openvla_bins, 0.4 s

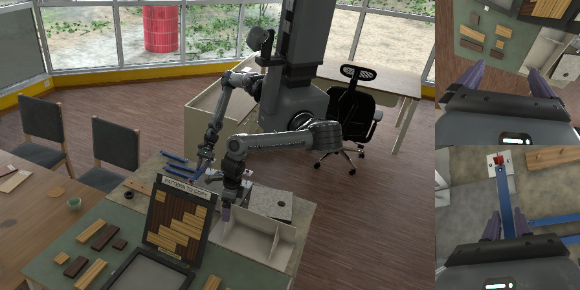R -99 149 2112, -31 95 -4, -90 -28 34, 31. L 45 245 1343, -6 83 55, 28 -52 81, 94. Base. Camera 1413, 5 -83 -55

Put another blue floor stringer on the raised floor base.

128 128 127 128 129 129 113 128 128 128 128 128 128 255 128 128 128
